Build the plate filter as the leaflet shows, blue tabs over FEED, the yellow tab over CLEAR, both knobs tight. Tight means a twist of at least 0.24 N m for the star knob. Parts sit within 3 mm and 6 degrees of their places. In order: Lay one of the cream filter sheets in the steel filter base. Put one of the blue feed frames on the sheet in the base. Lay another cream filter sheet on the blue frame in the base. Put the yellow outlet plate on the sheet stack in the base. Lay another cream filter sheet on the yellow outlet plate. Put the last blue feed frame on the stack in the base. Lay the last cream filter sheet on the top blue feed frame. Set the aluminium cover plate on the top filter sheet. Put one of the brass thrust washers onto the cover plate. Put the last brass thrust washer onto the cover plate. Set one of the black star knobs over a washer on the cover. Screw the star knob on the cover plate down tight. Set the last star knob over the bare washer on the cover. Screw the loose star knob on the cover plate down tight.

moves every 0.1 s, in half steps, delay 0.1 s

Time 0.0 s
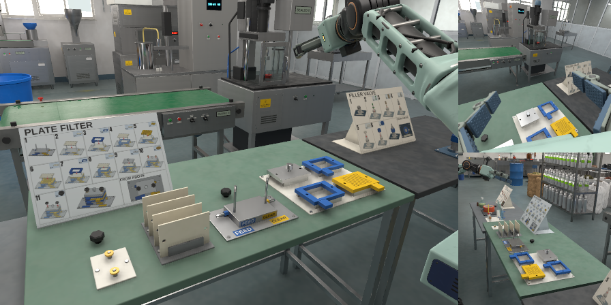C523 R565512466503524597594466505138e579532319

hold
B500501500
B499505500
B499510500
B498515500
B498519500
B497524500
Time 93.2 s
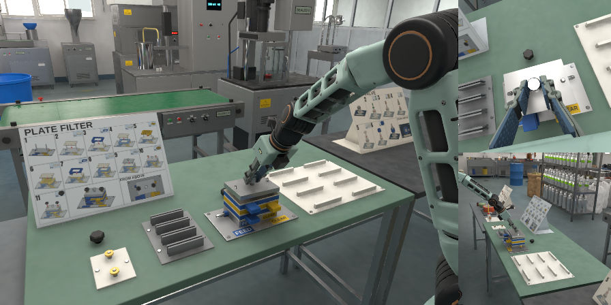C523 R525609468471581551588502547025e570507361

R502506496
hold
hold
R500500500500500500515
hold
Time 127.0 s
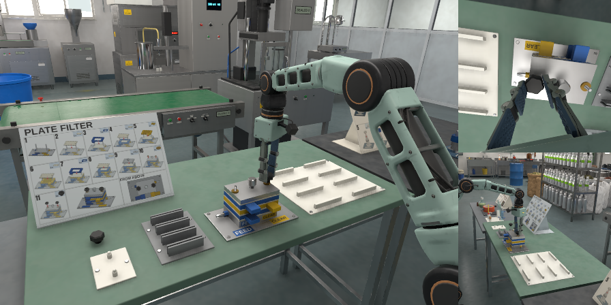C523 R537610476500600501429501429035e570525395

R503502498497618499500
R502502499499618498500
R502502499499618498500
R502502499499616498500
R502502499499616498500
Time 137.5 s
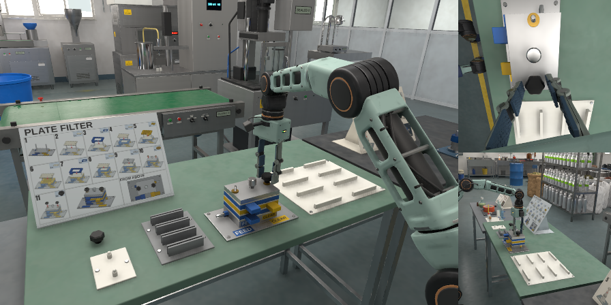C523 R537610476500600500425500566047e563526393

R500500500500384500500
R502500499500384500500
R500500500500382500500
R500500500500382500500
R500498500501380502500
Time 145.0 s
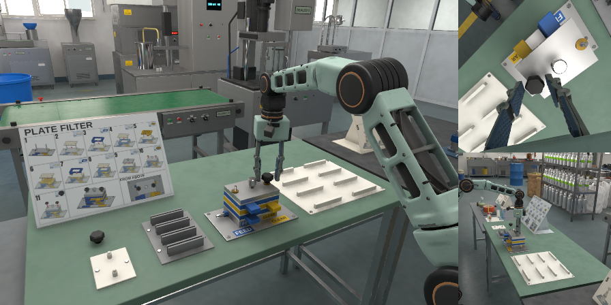C523 R537611476501600500401501483047e567526395

R500500500501382502500
R500500500500384500500
R500500500500380500500
R500500500501382502500
R500500500501384502500
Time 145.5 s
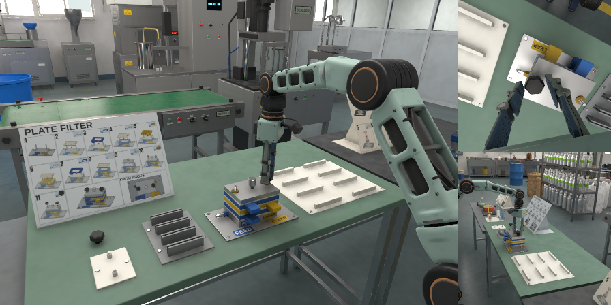C523 R537611476500600500473500404047e573526397

R500500500500382500500
R500500500500380500500
R500500500501382502500
R500500500501382502500
R500500500500382500500
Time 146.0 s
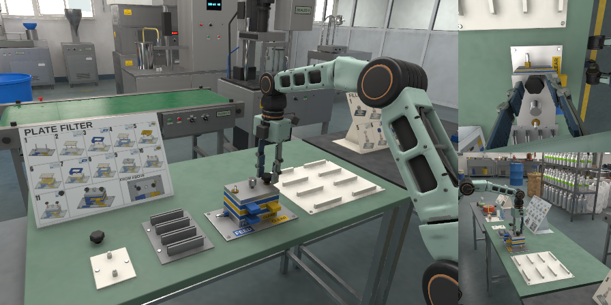C523 R537610476499600500574501433047e579526400

R500500500500382500500
R500500500500384500500
R500500500500390500483
R500500500500432500500
hold
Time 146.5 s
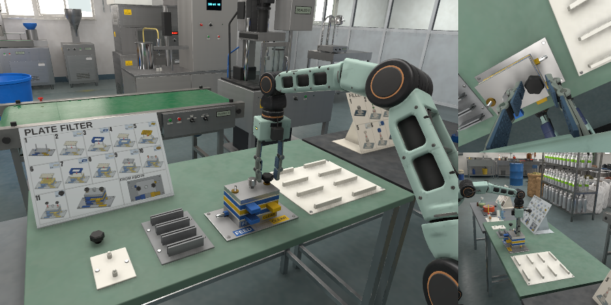C523 R537611476500600500594500535046e584528403

hold
R502500499500500500500
hold
R502500499500508500494
R502500499500550500500
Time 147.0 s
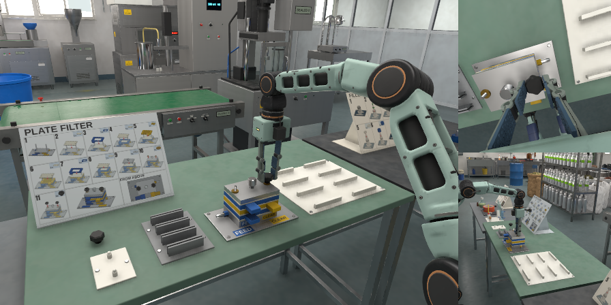C523 R537611476500600500589500545035e585528404

R502500499500596500500
R500500500500616500500
R500500500500620500500
R500500500500620500500
R500500500500618500500
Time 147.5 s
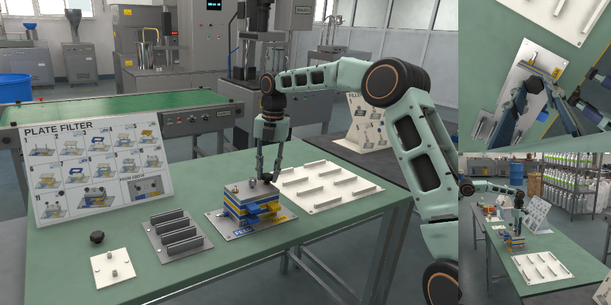C523 R537611476500600500590501456035e581527401

R500500500500618500500
R500500500499618498500
R500500500499620498500
R500500500499618498500
R500502500499616498500
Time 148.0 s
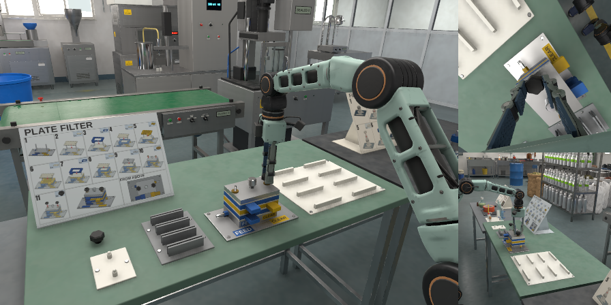C523 R537611476500600501500501400035e575525398

R500502500497620499500
R500502500498620501500
R500502500500616500500
R500502500499616498500
R500502500497618499500
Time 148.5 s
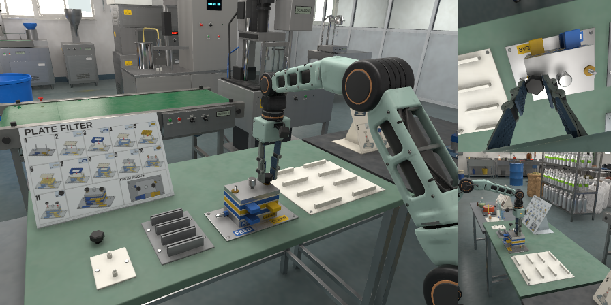C523 R537611476500600501410501457035e570525395

R500502500499620498500
R500502500500618500500
R502502499500616500500
R500502500499618498500e470508490
R500502500499618498500
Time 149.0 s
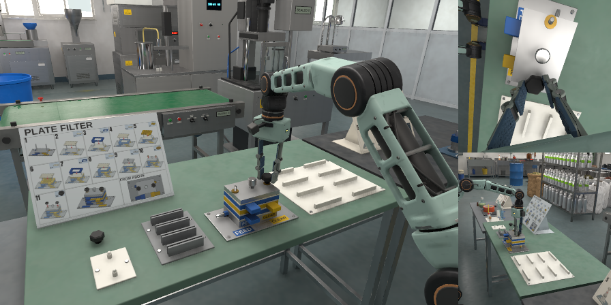C523 R537611476500600500422500562035e564526393

R500502500499618498500
R500502500499616498500
R500502500499618498500
R500502500497618499500
R500502500497618499500
